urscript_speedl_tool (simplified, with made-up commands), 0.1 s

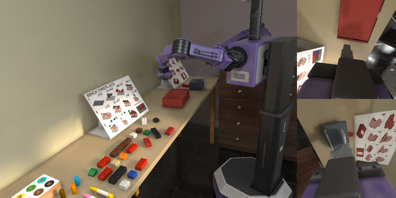R 426 442 1771, -59 76 26, -70 -65 31, 0. L 82 462 1413, 6 99 13, 91 0 -40, 0. Base. Camera 624, -4 36 93, 99 10 0

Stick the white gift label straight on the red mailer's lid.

right: speedl(in_tool([0.000, 0.000, 0.000, 0.00, 0.00, 0.00]), a=5)
right: rq_move(255)
left: speedl(in_tool([0.000, 0.000, 0.000, 0.00, 0.00, 0.00]), a=5)
left: rq_move(255)
set_base([0.000, 0.000, 0.00])
